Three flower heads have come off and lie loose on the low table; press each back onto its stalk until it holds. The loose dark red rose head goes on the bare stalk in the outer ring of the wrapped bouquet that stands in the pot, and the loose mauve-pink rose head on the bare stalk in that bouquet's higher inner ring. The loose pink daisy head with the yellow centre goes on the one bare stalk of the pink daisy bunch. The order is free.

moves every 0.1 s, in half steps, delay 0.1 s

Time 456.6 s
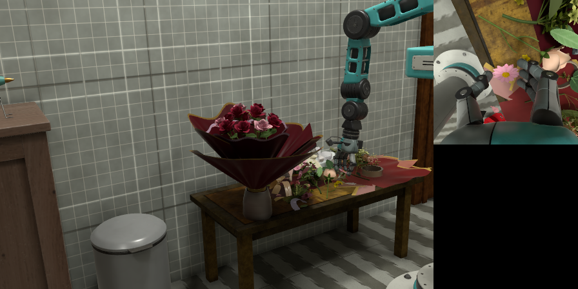C515 R611626623486599496476500597043t500471622i519524623m500528623r481525623

R475470522502502492500r500501500
R472470525504502493500i500501500
R469472528504500493500
R466476532502500492500
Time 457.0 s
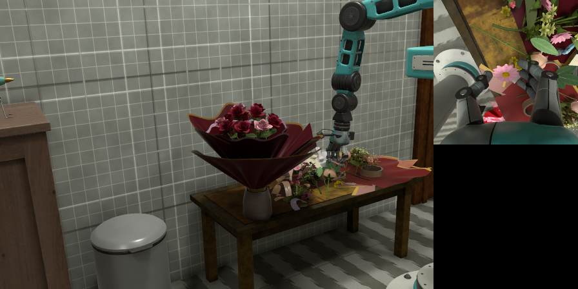C515 R605619628491600499478499597043t500470622i519525623m500528623r481525623

R465480534503502490500
R465482534505502491500
R465486534504500493500
R465490534502500492500
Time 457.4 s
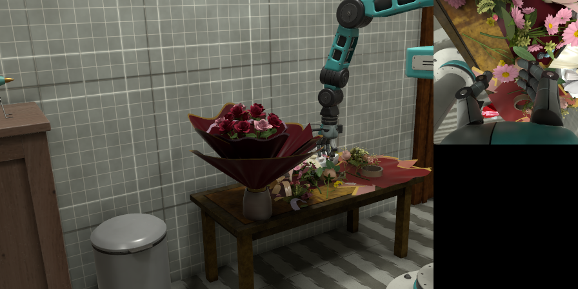C515 R597615636497600502478498598043t500470622i519525623m500528623r481526623

R465492534502502492500
R468496530504502495500
R473500530504500495500
R475502528502500494500
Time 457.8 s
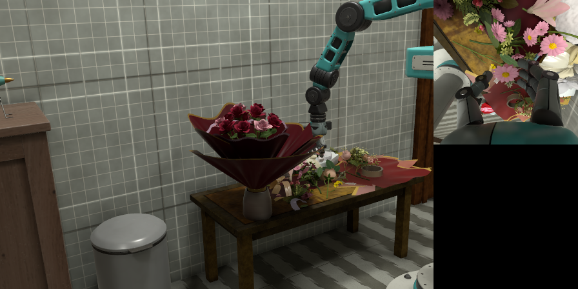C515 R590613643502600504479497598043t500470622i519525623m500528623r481526623

R476504524
R480506519502500499500
R485508516
R490508514
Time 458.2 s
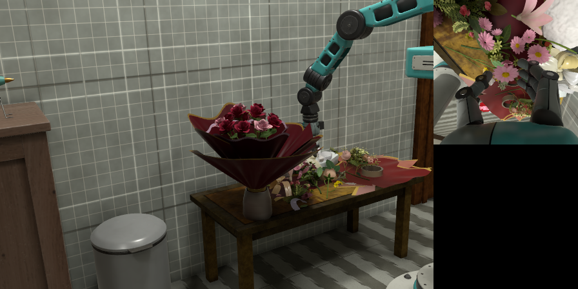C515 R585614648505600505479496598043t500470622i519525623m500528623r481526623

hold
hold
hold
hold
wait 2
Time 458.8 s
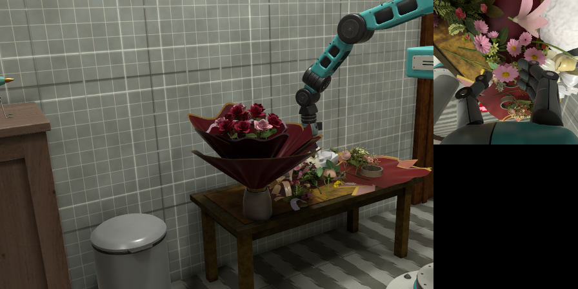C515 R584615649505600505479496598043t500470622i519525623m500528623r481526623

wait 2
R498506499
R496512499
R494516498
R496516499
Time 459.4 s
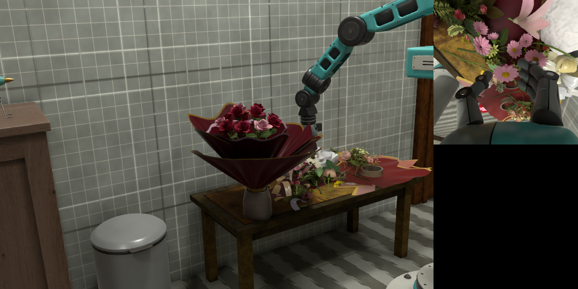C515 R583617649505600505479496598043t500470622i519525623m500528623r481526623

R498512499
R498512499
R496510499
R496506501
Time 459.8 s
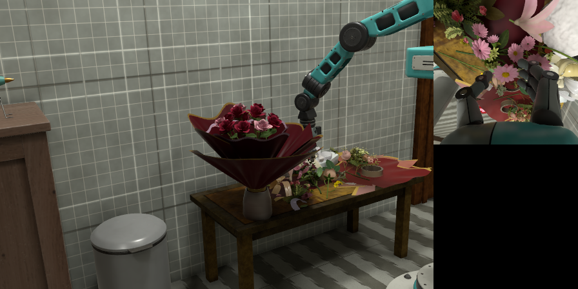C515 R583620649505600505479496598043t500470622i519525623m500528623r481526623

R500506500
R500504500
hold
hold
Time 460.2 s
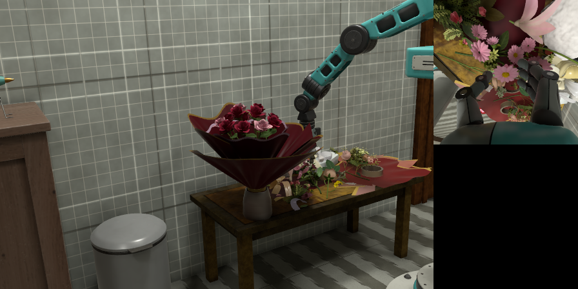C515 R582621649505600505479496598043t500470622i519525623m500528623r481526623

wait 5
R499502502
hold
R500504500
hold
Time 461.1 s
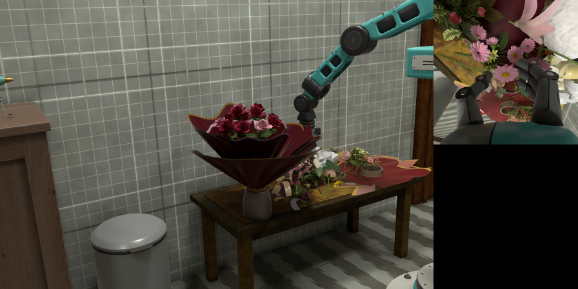C515 R582621649505600505479496598043t500470622i519525623m500528623r481526623

hold
hold
hold
hold
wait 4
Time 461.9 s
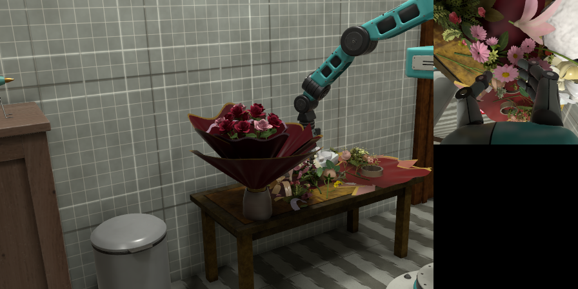C515 R582621649505600505479496598043t500470622i519525623m500528623r481526623

R500502500
hold
hold
Ri500502501m500501500r500502501
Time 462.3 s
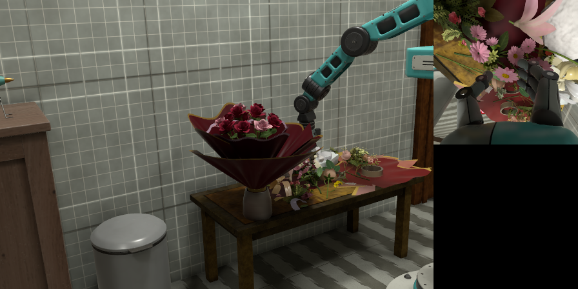C515 R582622649505600505479496598040t500471622i519525623m500526623r481526623

Rm500501500
Ri500502500r500501500
hold
hold
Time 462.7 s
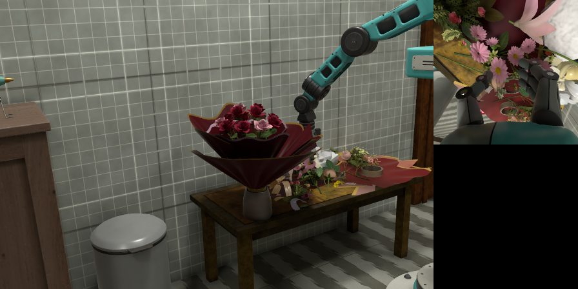C515 R582622649505600505479496598040t500471622i519527623m500527623r481527623

hold
hold
R500492500t500499500i500501500m500501500r500501500
R500484500t500495500i500504500m500505500r500505500
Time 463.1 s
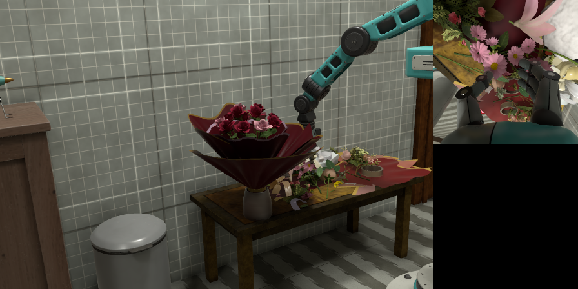C515 R582621649505600505479496598040t500471622i519527623m500527623r481527623

R500480500t500492500i500508500m500508500r500508500
R501480496i500507500
R501480496
R501484496
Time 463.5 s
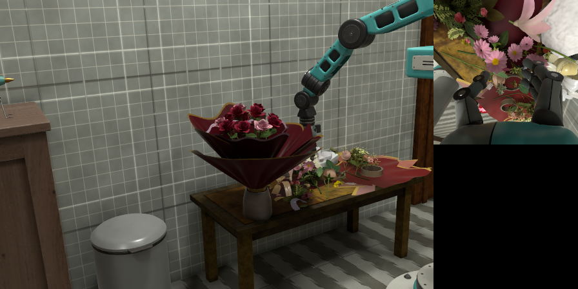C515 R582617648505600505479496598053t500465622i519534623m500534623r481533623

hold
hold
R500500500
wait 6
R500502494504500501500t500501500
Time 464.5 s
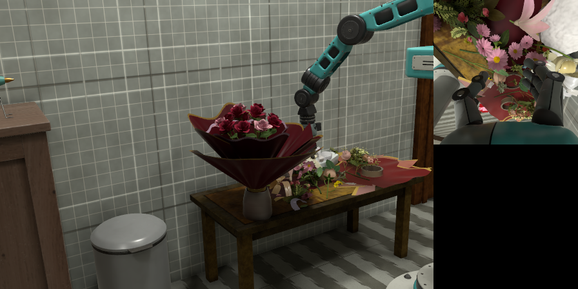C515 R583616648505600505479496598056t500464622i519535623m500535623r481534623

R501506488510500501500
R501506484516500503500
R501508484518500503500
R502510486518498503500
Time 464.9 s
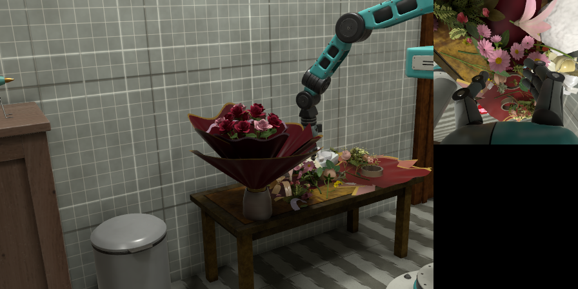C515 R583616646503599512479489597055t500464622i519535623m500535623r481535623

R500510485520498504500
R500510487522500504500
R501512490520500504500
R500516492518500503500
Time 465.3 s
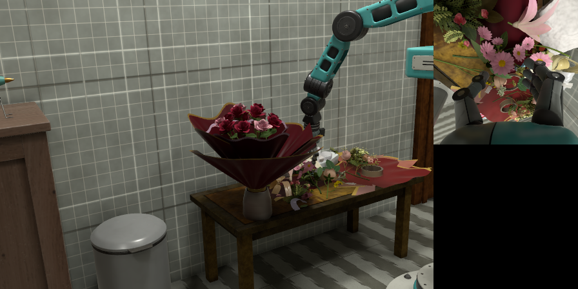C515 R583619643500596527479474594055t500464622i519535623m500535623r481535623

R499516496515500504500
R499514496510500503500
R500514500506500500500
R499514502
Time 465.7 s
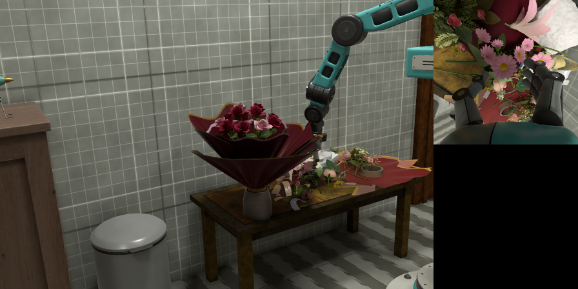C515 R583622642498593537480464591055t500464622i519535623m500535623r481535623

R499512502
R499508502
R500504500
hold
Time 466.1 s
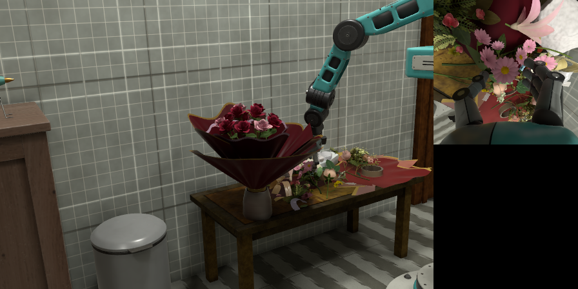C515 R583624643498592538480462590055t500464622i519535623m500535623r481535623

hold
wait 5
R499504502
R499508502
R498508501
